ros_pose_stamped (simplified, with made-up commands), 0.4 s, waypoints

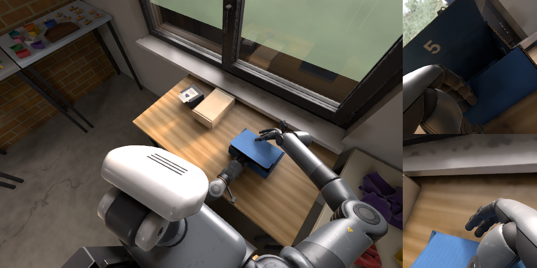R 611 26 831, -40 72 -57, 85 4 -53, 65, tips 17 6 124, 27 87 125, 6 87 125, -16 88 121. L 439 18 772, 64 -3 -77, -77 3 -64, 30, tips 17 -24 124, 26 -70 124, 6 -70 125, -15 -70 121. Base. Camera 86 -89 1672, 36 38 -85, 63 -77 -7
right_pose: {position: {x: 0.6109, y: 0.0264, z: 0.8313}, orientation: {x: -0.686, y: -0.562, z: -0.084, w: 0.454}}
right_gripper: {position: 0.0648}
right_thumb: {thumb_x: 0.0169, thumb_y: 0.0059, thumb_z: 0.1235}
right_index: {index_x: 0.0272, index_y: 0.0869, index_z: 0.1251}
right_middle: {middle_x: 0.0056, middle_y: 0.0873, middle_z: 0.1247}
right_ring: {ring_x: -0.0162, ring_y: 0.0875, ring_z: 0.1209}
left_pose: {position: {x: 0.4393, y: 0.0184, z: 0.7723}, orientation: {x: -0.653, y: 0.676, z: -0.247, w: 0.236}}
left_gripper: {position: 0.0300}
left_thumb: {thumb_x: 0.0170, thumb_y: -0.0235, thumb_z: 0.1236}
left_index: {index_x: 0.0257, index_y: -0.0703, index_z: 0.1244}
left_middle: {middle_x: 0.0056, middle_y: -0.0697, middle_z: 0.1248}
left_ring: {ring_x: -0.0147, ring_y: -0.0704, ring_z: 0.1205}
base: {forward: 0.0000, left: 0.0000, turn_left: 0.000}

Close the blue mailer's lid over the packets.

right_pose: {position: {x: 0.6041, y: 0.0267, z: 0.8268}, orientation: {x: -0.680, y: -0.599, z: -0.107, w: 0.409}}
right_gripper: {position: 0.0665}
right_thumb: {thumb_x: 0.0144, thumb_y: 0.0036, thumb_z: 0.1238}
right_index: {index_x: 0.0273, index_y: 0.0873, index_z: 0.1251}
right_middle: {middle_x: 0.0056, middle_y: 0.0871, middle_z: 0.1246}
right_ring: {ring_x: -0.0163, ring_y: 0.0873, ring_z: 0.1209}
left_pose: {position: {x: 0.4399, y: 0.0185, z: 0.7724}, orientation: {x: -0.653, y: 0.676, z: -0.247, w: 0.236}}
left_gripper: {position: 0.0309}
left_thumb: {thumb_x: 0.0163, thumb_y: -0.0235, thumb_z: 0.1237}
left_index: {index_x: 0.0257, index_y: -0.0710, index_z: 0.1245}
left_middle: {middle_x: 0.0056, middle_y: -0.0728, middle_z: 0.1248}
left_ring: {ring_x: -0.0150, ring_y: -0.0705, ring_z: 0.1205}
